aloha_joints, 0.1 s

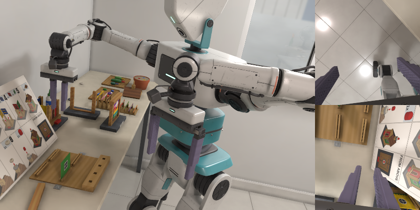R joints 110 54 -108 99 -79 87 -3, 468 -293 178, 0 -1 -100, 72 -70 0, 28. L joints 139 60 -125 116 -66 89 -123, 380 290 254, 0 1 -100, 14 -99 -1, 128. Torso joints 365. Base. Camera 854 774 675, -60 -71 -37, -80 59 15
[2.426, 1.051, -2.175, 2.030, -1.150, 1.560, -2.150, 1.00, 1.912, 0.945, -1.877, 1.735, -1.384, 1.525, -0.048, 0.22, 0.365, 0.000, 0.000, 0.000]

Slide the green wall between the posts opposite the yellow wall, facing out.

[2.424, 1.053, -2.177, 2.032, -1.154, 1.556, -2.150, 1.00, 1.891, 0.789, -1.869, 1.691, -1.356, 1.484, 0.056, 0.22, 0.367, 0.000, 0.000, 0.000]
